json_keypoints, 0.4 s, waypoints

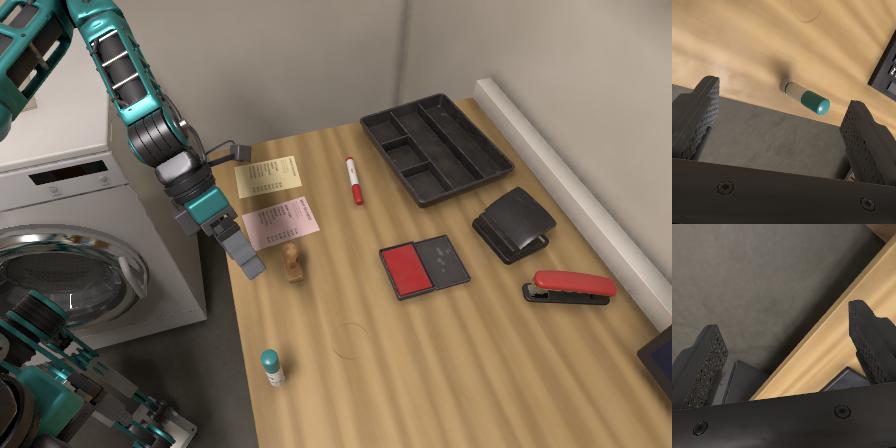R 405 58 256, 0 0 -100, 0 100 0, 94. L 360 367 168, 55 -11 -83, 74 -39 55, 94. Camera 676 112 731, -31 53 -79, 88 48 -3
{"right": {"points": [405.4, 57.7, 376.4, 405.4, 0.7, 256.4, 405.4, 114.7, 256.4]}, "left": {"points": [293.5, 380.5, 267.3, 401.9, 344.6, 199.4, 317.8, 389.6, 137.0]}}

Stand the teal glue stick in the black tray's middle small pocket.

{"right": {"points": [405.6, 57.7, 376.3, 405.6, 0.7, 256.3, 405.6, 114.7, 256.3]}, "left": {"points": [298.1, 342.4, 214.3, 391.6, 266.0, 158.9, 378.7, 369.2, 112.1]}}
